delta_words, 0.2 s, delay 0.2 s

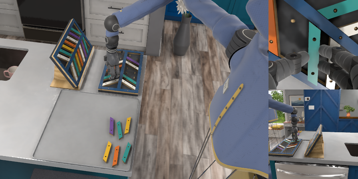R -65 1176 1412, 1 100 0, 46 -1 -89, 14, tips 0 -18 176, 15 18 178, -15 19 178. Base. Camera 2149, 4 67 74, 100 -6 0

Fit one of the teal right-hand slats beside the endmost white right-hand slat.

R down 8 near 1 close 14t500512495i500491496m500490497
